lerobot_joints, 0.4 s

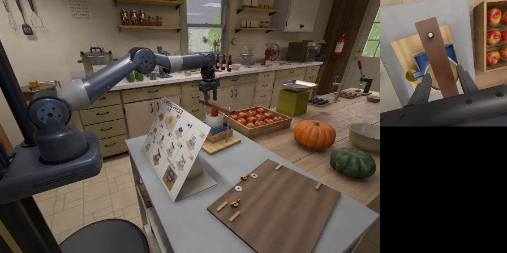R joints -5 73 16 2 80 89, 778 77 228, 20 6 -98, 97 9 20, 50. Torso joints 577. Base. Camera 201 -735 541, 43 79 -43, 88 -48 -1
{"j1.pos": -5.3, "j2.pos": 72.8, "j3.pos": 15.7, "j4.pos": 2.4, "j5.pos": 79.9, "j6.pos": 89.4, "grip.pos": 45, "t1.pos": 577.2, "forward.pos": 0.0, "left.pos": 0.0, "turn_left.pos": 0.0}

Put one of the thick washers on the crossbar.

{"j1.pos": 1.6, "j2.pos": 63.0, "j3.pos": 30.5, "j4.pos": 5.7, "j5.pos": 75.4, "j6.pos": 90.0, "grip.pos": 36, "t1.pos": 577.1, "forward.pos": 0.0, "left.pos": -0.2, "turn_left.pos": 0.0}
